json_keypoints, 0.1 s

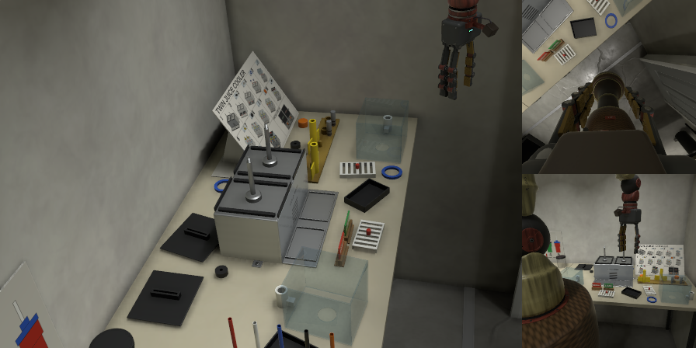R 469 14 406, -3 -2 -100, 7 -100 2, 66. Base. Camera -421 1152 1164, 70 -42 -58, -57 -82 -10
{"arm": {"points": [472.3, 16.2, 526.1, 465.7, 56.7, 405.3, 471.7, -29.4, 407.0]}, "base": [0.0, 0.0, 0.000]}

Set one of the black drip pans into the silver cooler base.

{"arm": {"points": [461.0, 72.6, 507.4, 454.8, 94.5, 387.3, 459.2, 48.3, 387.6]}, "base": [-0.2, -0.1, 0.000]}
